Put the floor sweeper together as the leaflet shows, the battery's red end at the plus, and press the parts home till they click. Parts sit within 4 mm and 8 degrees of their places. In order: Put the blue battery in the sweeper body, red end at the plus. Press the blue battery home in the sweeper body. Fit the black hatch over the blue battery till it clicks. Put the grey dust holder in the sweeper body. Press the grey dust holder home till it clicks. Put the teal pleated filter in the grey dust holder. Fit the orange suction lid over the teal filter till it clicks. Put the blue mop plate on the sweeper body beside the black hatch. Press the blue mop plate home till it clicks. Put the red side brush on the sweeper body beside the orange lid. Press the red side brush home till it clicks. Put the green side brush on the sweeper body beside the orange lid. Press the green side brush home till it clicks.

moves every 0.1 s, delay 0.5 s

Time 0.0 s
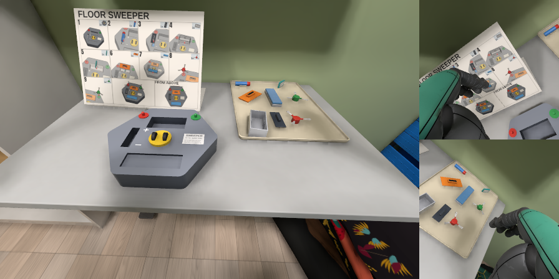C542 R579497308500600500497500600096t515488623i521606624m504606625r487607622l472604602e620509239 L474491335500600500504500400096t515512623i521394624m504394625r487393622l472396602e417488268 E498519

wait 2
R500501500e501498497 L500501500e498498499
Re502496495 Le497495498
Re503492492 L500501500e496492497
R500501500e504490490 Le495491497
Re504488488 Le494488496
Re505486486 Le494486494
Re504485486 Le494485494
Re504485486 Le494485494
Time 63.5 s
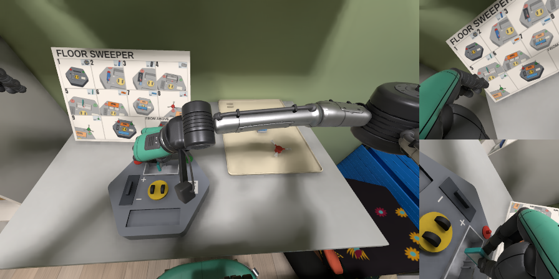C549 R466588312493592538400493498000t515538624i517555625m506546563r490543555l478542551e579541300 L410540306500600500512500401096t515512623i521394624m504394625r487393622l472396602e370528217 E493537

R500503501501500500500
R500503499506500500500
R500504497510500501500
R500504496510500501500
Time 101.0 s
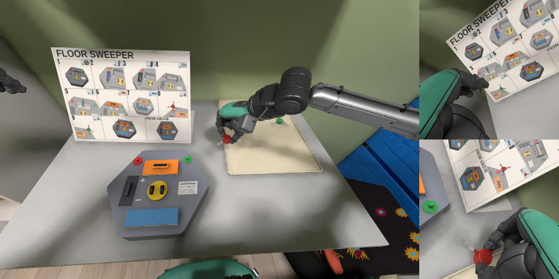C549 R510582328498600502430497572009t515530624i516564625m507545563r490542556l478541551e610542278 L410540306500600500512500401096t515512623i521394624m504394625r487393622l472396602e370527217 E493537

R437500489501506500500e434501520
R438501489501505500500e434502513
R442503489500503500500e439501506
R449507490500502501500e448502501
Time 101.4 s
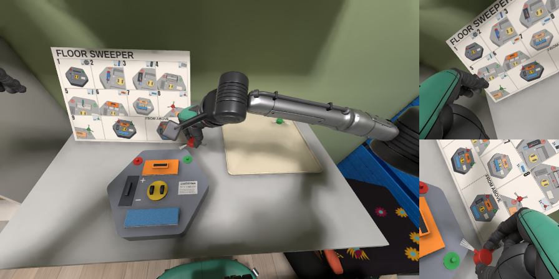C549 R485582324498600503439497579009t515530624i516564625m507545563r490542556l478542551e589546295 L410540306500600500512500401096t515512623i521394624m504394625r487393622l472396602e370527217 E493537

R465513493
R481518496
R493513499
hold
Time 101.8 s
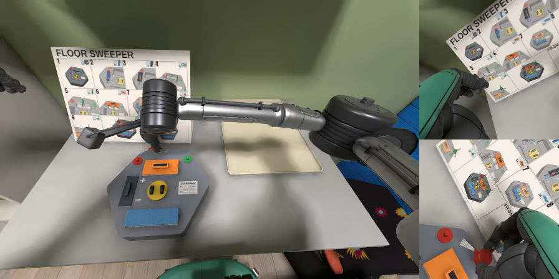C549 R459583320499600503445497584009t515530624i516564625m507545563r490542556l478542551e562547303 L410539306500600500512500401096t515512623i521394624m504394625r487393622l472396602e370527217 E493537

hold
hold
hold
R502502500
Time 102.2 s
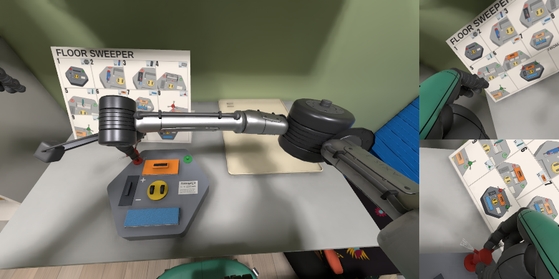C549 R446588317498600503446497584009t515530624i516564625m507545563r490542556l478542551e547549303 L410539306500600500512500401096t515512623i521394624m504394625r487393622l472396602e370527217 E493537

R503505500500499500500
R502506499
R500504499
R500504500t502511497r500501499
R500504500
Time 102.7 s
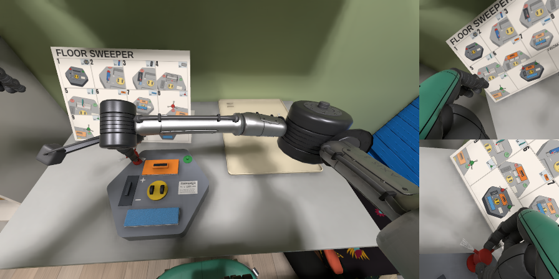C549 R446589317498600503446496584009t515530624i516564625m507545563r490542556l478542551e547549303 L410539306500600500512500401096t515512623i521394624m504394625r487393622l472396602e370527217 E493537

R500504500
R500504500
hold
hold
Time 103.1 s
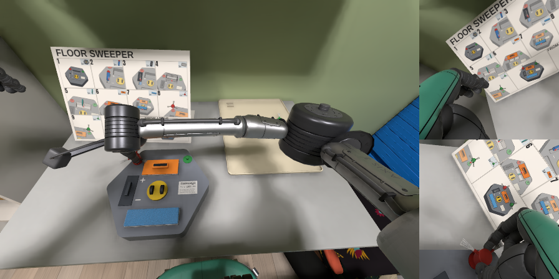C549 R447591317498600503445496584009t515530624i516564625m507545563r490542556l478542551e548551303 L410539306500600500512500401096t515512623i521394624m504394625r487393622l472396602e370527217 E493537

hold
Rt501509498i501492498
Rt500503499i500497499
Rt500499500i500501500
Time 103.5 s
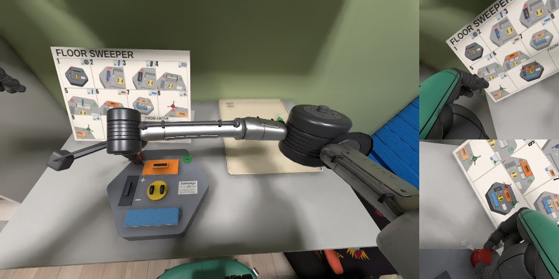C549 R447592317498600503446497584009t516530624i516564625m507545563r490543556l478542551e548551303 L410539306500600500512500401096t515512623i521394624m504394625r487393622l472396602e370527217 E493537

Rt500499500i500501500
Rt500498500i500502500
Rt500498500i500502500
Rt500496500i500503500
Rm500499503r500499502l500499502
Rm500499506r501497503l501497503
Rr500498506l501498505
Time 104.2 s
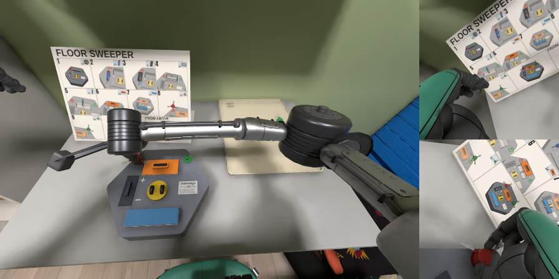C549 R447593317498600503446497584012t516529624i515566626m507545563r490543556l478542551e548551303 L410539306500600500512500401096t515512623i521394624m504394625r487393622l472396602e370527217 E493537

R500498500t499500500m499500506r500499504l500499503
R500491500m499500502r500500503l500500502
R500485499m500500502r500500502l500500502
R500487499m500500502r500500502
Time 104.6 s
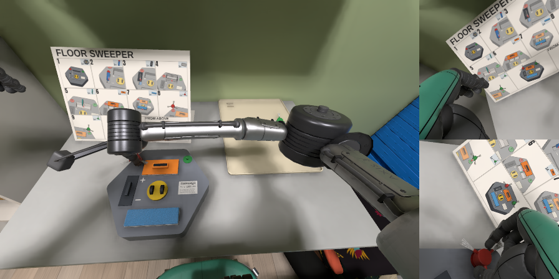C549 R447593317498600503446497584017t516525624i515569626m507544565r490542557l478541552e548551303 L410539306500600500512500401096t515512623i521394624m504394625r487393622l472396602e370527217 E493537

Rr500500502
Rm500500502r500500502l501500502
Rm500500502r500500502
Rt500503500i500497500m500500502r500500502l500500502
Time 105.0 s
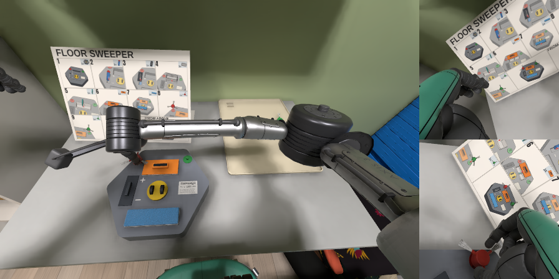C549 R447590317498600503446497584017t515525624i515569626m506544570r490540562l478539556e548551303 L410539306500600500512500401096t515512623i521394624m504394625r487393622l472396602e370527217 E493537

R500500501499500499500t500505500i500495500l500500501
R500501502497500498500t500505500i500495500
R500501502498500498500t500505500i500494500
R500501500t500504500i500494500
R500501500t500504500i500494500
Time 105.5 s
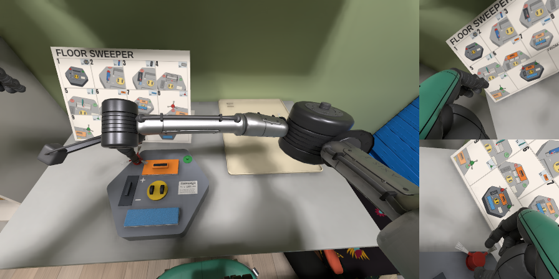C549 R447588317498600503446497584017t515525624i515569626m506543573r490540565l479539558e547550303 L410539306500600500512500401096t515512623i521394624m504394625r487393622l472396602e370527217 E493537

Rt500505500i501494500
Rt500505500i501494500
Rt500505500i501494500
R500501500t500505500i501494500
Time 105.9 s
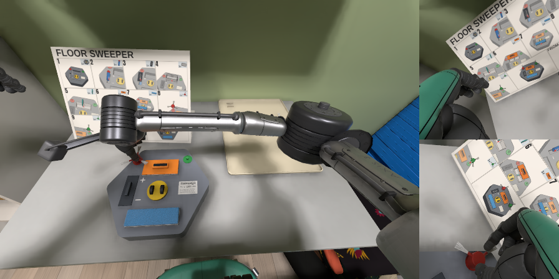C549 R447589318500600500445500584009t515530624i516564626m506543574r490540566l479539559e546550303 L410539306500600500512500401096t515512623i521394624m504394625r487393622l472396602e370527217 E493537

Rt500505500i500495499
Rt500505500i500497499
R501501499t500505498i500495498
R501503500t500504499i500498500m500500498r500500499l500500499
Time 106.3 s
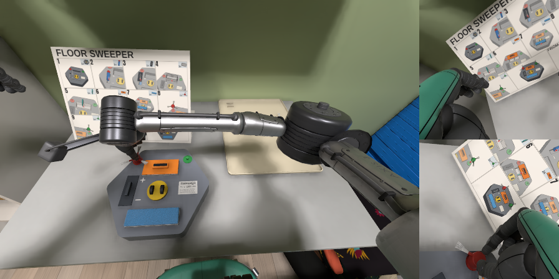C549 R447589318500600500445500584000t515535625i516557626m506544574r490540566l479539559e546550303 L410539306500600500512500401096t515512623i521394624m504394625r487393622l472396602e370527217 E493537

R500506500i500501500m500500499
R500508500t500505499i500499500
R500511500t501510497i502491497m500500499r500500499l501501499e500501499
R500514501t502511497i502488496m500500497r500500497l501501498
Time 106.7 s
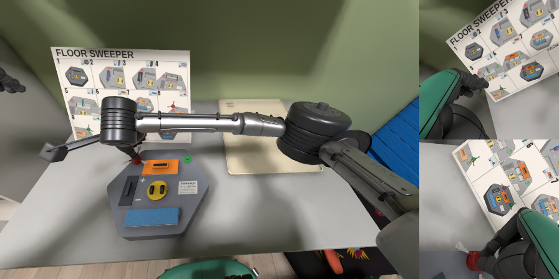C549 R447589318500600500445500584000t515539625i517551625m506544574r490540566l479539559e546550303 L410539306500600500512500401096t515512623i521394624m504394625r487393622l472396602e370527217 E493537

R501516501499500499500l501500497
Rt502513496i501490496m500500497r500500497l500500498
Rt503515495i502490496m500500497r500500497l500500498
Rt503516495i502489496m500500497l500500498
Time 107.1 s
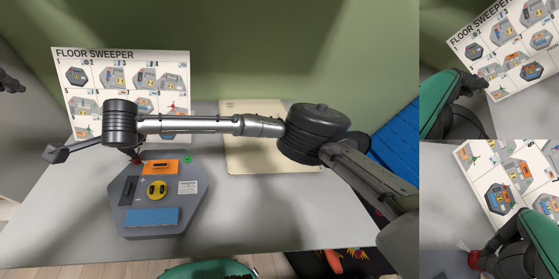C549 R447590318500600501445499584000t514539625i517552626m506544573r490540565l478539559e546550303 L410539306500600500512500401096t515512623i521394624m504394625r487393622l472396602e370527218 E493537

Ri502488495m500500497r500500497l501501498
R501515500m500500497l501501498
hold
R501516500m500500497r500501498l500501498
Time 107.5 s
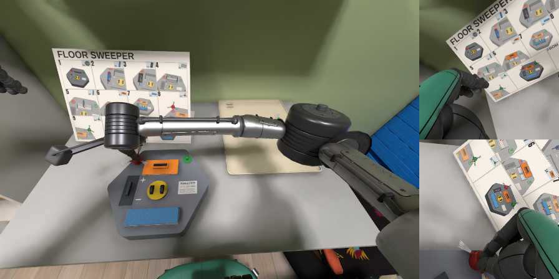C549 R446591318499600501445499584000t513538625i517548624m506544570r490540562l479539556e546551303 L410540306500600500512500401096t515512623i521394624m504394625r487393622l472396602e370528218 E493537

hold
hold
R501502500t503513496i502492497m500501500
R503489501t502501498i499505501m500500504r499500503l501499502
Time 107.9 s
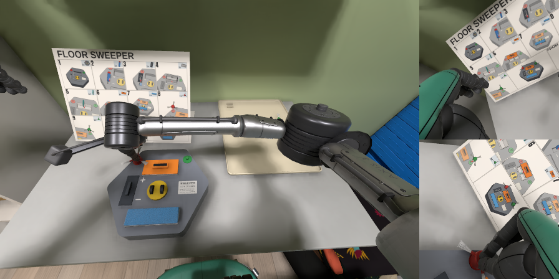C549 R446591318499600501445499584000t513538625i517547624m506544566r490540559l479540553e546551303 L410540306500600500512500401096t515512623i521394624m504394625r487393622l472396602e370528218 E493537

R513478506t502487499i498520501m500498507r499501505l501498505
R526472511t501483499i497521501m500498508r500499507l500499504
R543479517i498521500m500500506l500499503e541490503
R555490523500501500500m500500502r500499503l500500502e553494499
R562497527500503500500m500501502r500500502e559498493
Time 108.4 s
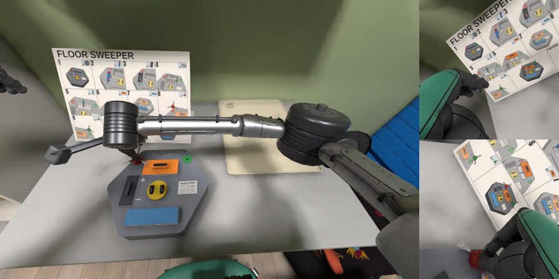C549 R447591318500600500445500584000t514539625i518548624m506544564r491541557l479541552e546550303 L410540306500600500512500401096t515512623i521394624m504394625r487393622l472396602e370528218 E493537

R562500527500503500500r500500502l500500502e558499488
R562499526500503500500t500499500l500500502e555498484
R562500526500504500500m500501501e552497480
R562500526500504500500e549496477
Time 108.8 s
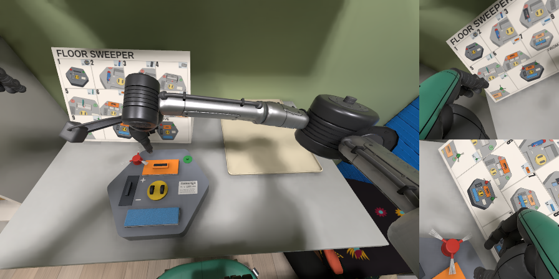C549 R459582323500600500445500584018t515523624i515569626m506543572r490540564l479539556e555547304 L410539306500600500512500401096t515512623i521394624m504394625r487393622l472396602e370527218 E493537

R561500526500504500500e545495475
R562500526501504500500e541494474
R562499527501504500500
R562500526500503500500
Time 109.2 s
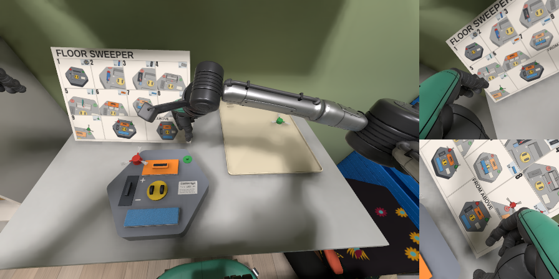C549 R485582334500600501449499586022t515521624i515573626m506543573r490540566l479539559e579546299 L410540306500600500512500401096t515512623i521394624m504394625r487393622l472396602e370527217 E493537

R561500526500503500500
R562500526500504500500
R562500527501504500500
R562500527501504500500e516491480
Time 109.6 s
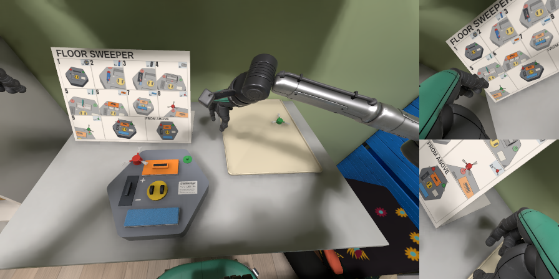C549 R513581346499600502455498589023t515521624i515573626m506544574r490540566l479539559e602543286 L410539306500600500512500401096t515512623i521394624m504394625r487393622l472396602e370527217 E493537

R561500526501504500500
R562500526
R561503525500503500500
R556512524
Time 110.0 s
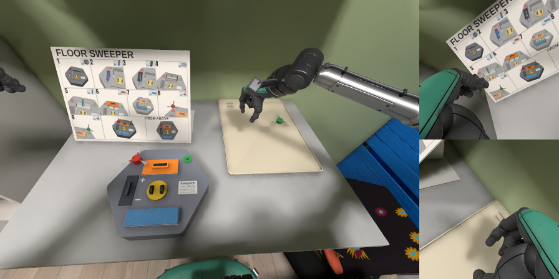C549 R538581356499600502459497591023t515521624i515573626m506544574r490540566l479539559e612541276 L410539306500600500512500401096t515512623i521394624m504394625r487393622l472396602e370527217 E493537

R548523521
R530531513
R513530505
R502520501
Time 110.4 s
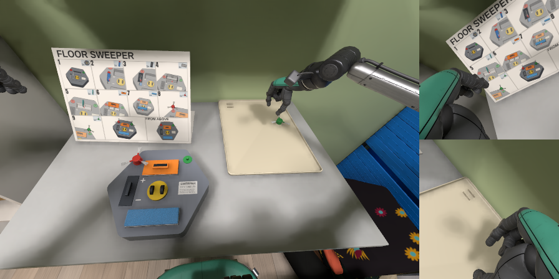C549 R560582366499600503463497593023t515521624i515573626m506544574r490540566l479539559e615539271 L410540306500600500512500401096t515512623i521394624m504394625r487393622l472396602e370528217 E493537

R500507500501501499500
hold
hold
hold
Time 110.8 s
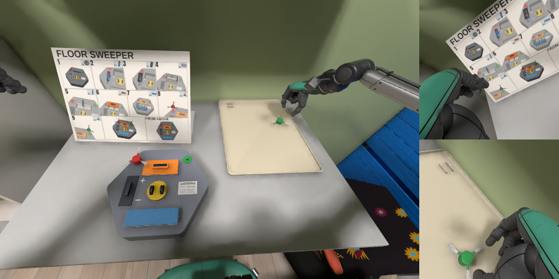C549 R577593373498600502464497593023t515521624i515573626m506544574r490540566l479539559e615542270 L410540306500600500512500401096t515512623i521394624m504394625r487393622l472396602e370528217 E493537

hold
R496506503500499500500
R493512505
R492518505500499500500
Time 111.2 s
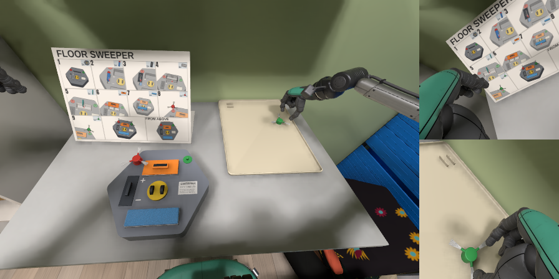C549 R577595373499600503465497594023t515521624i515573626m506544574r490540566l479539559e615542270 L410540306500600500512500401096t515512623i521394624m504394625r487393622l472396602e370528217 E493537

R495518504500499500500
R497517502e497502504
R499513500
R501507500
hold
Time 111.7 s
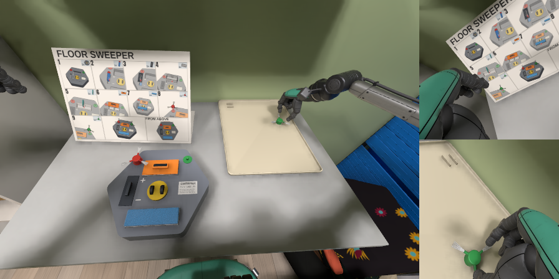C549 R575598374499600503464497593023t515521624i515573626m506544574r490540566l479539559e614543271 L410540306500600500512500401096t515512623i521394624m504394625r487393622l472396602e370528217 E493537

hold
hold
Rt500505500i500493499
hold
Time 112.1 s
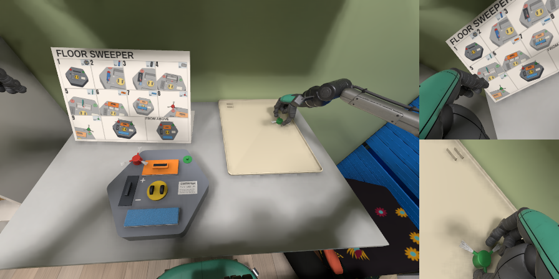C549 R574604375499600503463497593023t515521624i515573626m506544574r490540566l479539559e613545273 L410540306500600500512500401096t515512623i521394624m504394625r487393622l472396602e370528217 E493537

Ri500494500
Rt500504500i500496500
Rt500503500i500496500
Rt500503500i500495500
Rt500504500i500495500
Rt500502500i500498500
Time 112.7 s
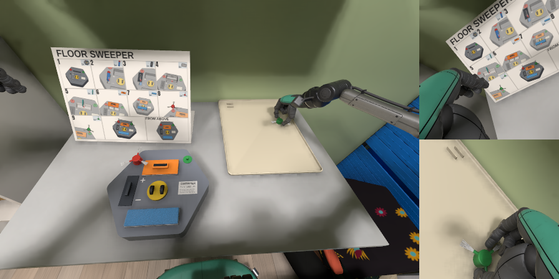C549 R574605375499600503463497593017t515524624i515568625m506544574r490540566l479539559e613545273 L410540306500600500512500401096t515512623i521394624m504394625r487393622l472396602e370527217 E493537

Rt500506498i501495498m500500499r500500498l500500499
Rt501510497i502491497m500500497r500500497l500500497
R500494500t501511497i502490496
R500483500t501511497i502489497m500500497r500500497l501501497
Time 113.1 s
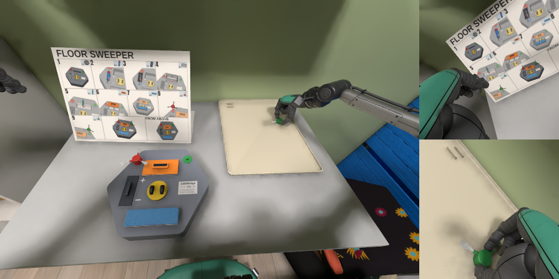C549 R574605375499600503463497593012t515527624i515564625m506544574r490540566l479539559e613545273 L410540306500600500512500401096t515512623i521394624m504394625r487393622l472396602e370528217 E493537

R497468498m500500497r500500497l501501498
R492455495500499500500i501490497m500500497l501501498
R480453488m500500497r500500497l500500498
R467461479500498500500
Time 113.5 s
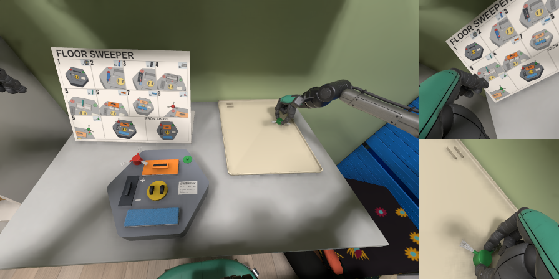C549 R574605375499600503463497593010t515529624i516563625m507544572r490540564l479540557e613545273 L410540306500600500512500401096t515512623i521394624m504394625r487393622l472396602e370528217 E493537

R455476471499497500500m500500497r500500497l500500498
R448488468499496500500
R446497467500496500500
R445500466500496500500m500500497r500501499l500501498e497500505
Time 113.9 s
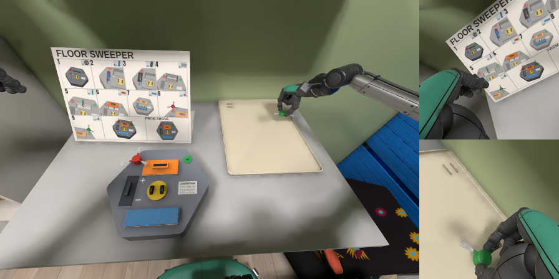C549 R572591374499600504463496593009t515529624i516563625m507544569r490540561l479541555e614542272 L410540306500600500512500401096t515512623i521394624m504394625r487393622l472396602e370528217 E493537

R445500466500496501500e494500509
R445499466499496501500
R445500466499496500500m500501499r499501499
R445501466500495500500
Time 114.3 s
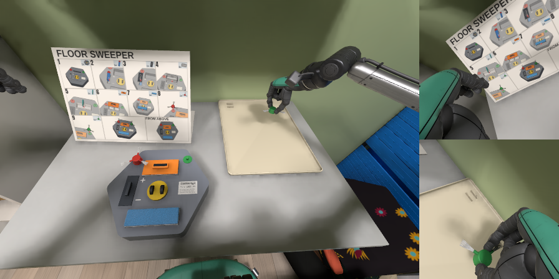C549 R554582363499600503459497591010t515529624i516563625m507544566r491540558l479541552e615540271 L410540306500600500512500401096t515512623i521394624m504394625r487393622l472396602e370528217 E493537

R445501466500495500500
R446500466500496500500r500502499e475507525
R446500466499496500500e470506527
R446500466500497501500e466507527
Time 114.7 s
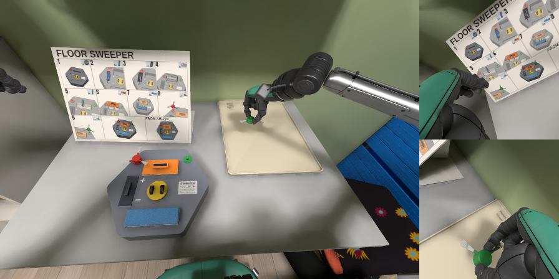C549 R531582349499600503454497589010t515529624i515563625m507544563r491541557l479541551e613540274 L410540306500600500512500401096t515512623i521394624m504394625r487393622l472396602e370527217 E493537

R447502467500498501500e462509526
R450505469500498500500e459510524
R461510476e465510517
R476517485e478510509
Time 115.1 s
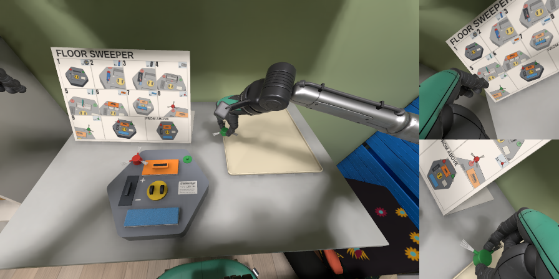C549 R509582335499600503449496586010t515529624i515563625m507545563r490542556l478542551e605544283 L410540306500600500512500401096t515512623i521394624m504394625r487393622l472396602e370527217 E493537

R490516493
R497509498
hold
hold
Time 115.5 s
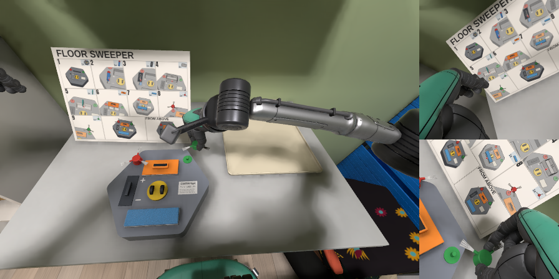C549 R487584321499600503446497584010t515529624i515563625m507545563r490543556l478542551e586548296 L410540306500600500512500401096t515512623i521394624m504394625r487393622l472396602e370527217 E493537

hold
R500504500501500500500
R499507500
R499507500501499500500
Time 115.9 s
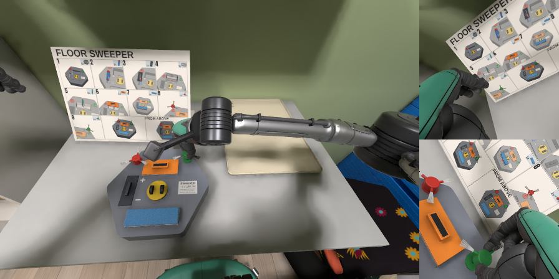C549 R484588319498600503446497584010t515529624i515563625m507545563r490543556l478542551e584550296 L410539306500600500512500401096t515512623i521394624m504394625r487393622l472396602e370527217 E493537

R500505500
R500504500
R500504500
R500504500
R500504500
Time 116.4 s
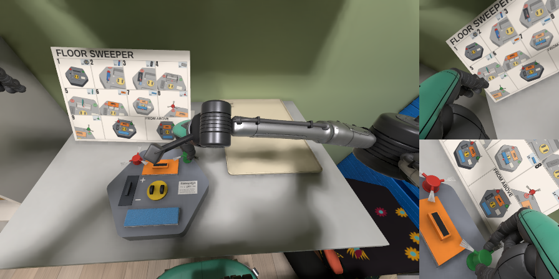C549 R483590319498600504446496584010t515529624i515563625m507545563r490543556l478542551e584551296 L410539306500600500512500401096t515512623i521394624m504394625r487393622l472396602e370527217 E493537

R500503500
hold
hold
hold
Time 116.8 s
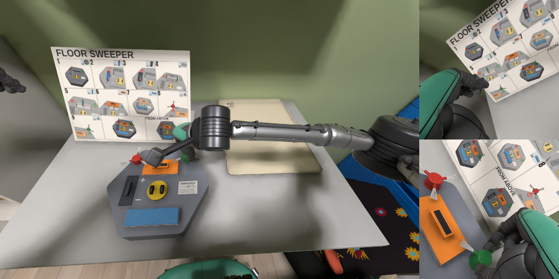C549 R483592320498600504445496583010t515529624i515563625m507545563r490543556l478542551e584552296 L410539306500600500512500401096t515512623i521394624m504394625r487393622l472396602e370527217 E493537

Rt501505499i501495499
Rt500499500i500499500
Ri500501500
Rt500498500i500502500
